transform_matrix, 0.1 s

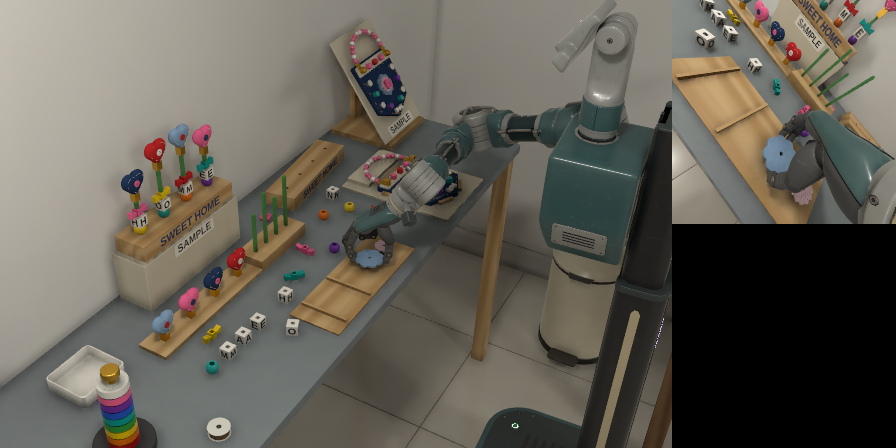R 466 104 32, 0 0 -100, 95 31 0, 56, tips 15 11 125, 24 82 125, 6 82 125, -10 40 60, -21 40 55. Base. Camera -147 1460 1155, 38 -73 -57, -89 -46 0
matrix: -0.313 0.950 0.004 0.466 0.950 0.313 0.002 0.104 0.000 0.005 -1.000 0.032; gripper: 0.056; thumb: 0.015 0.011 0.125; index: 0.024 0.082 0.125; middle: 0.006 0.082 0.125; ring: -0.010 0.040 0.060; little: -0.021 0.040 0.055
base: 0.000 0.000 0.000

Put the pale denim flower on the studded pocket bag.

matrix: -0.313 0.950 0.004 0.466 0.950 0.313 0.000 0.104 -0.001 0.004 -1.000 0.038; gripper: 0.041; thumb: 0.015 0.018 0.124; index: 0.024 0.078 0.125; middle: 0.006 0.078 0.125; ring: -0.010 0.041 0.058; little: -0.021 0.041 0.053
